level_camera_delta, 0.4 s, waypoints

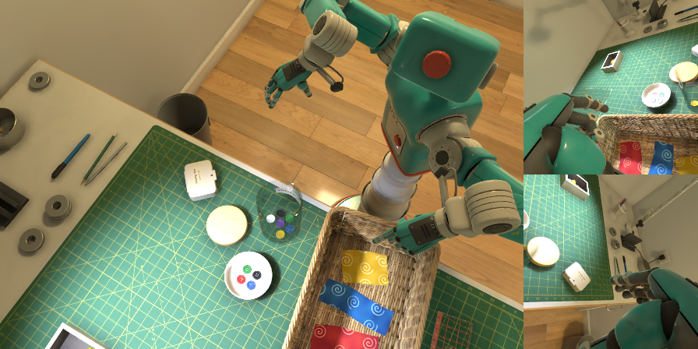R 16 731 501, 0 100 0, -97 0 -25, 63, tips 10 -8 81, 14 69 82, 3 70 83, -8 70 80, -19 69 68. L 182 713 224, -14 96 24, 91 3 40, 47, tips 10 7 80, 10 -69 80, 4 -29 49, -7 -27 44, -14 -26 39. Camera 1060, -5 91 42, 100 5 0

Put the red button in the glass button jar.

R501500501 L480550460532490510501t500500500i501500500m500501501l500500500
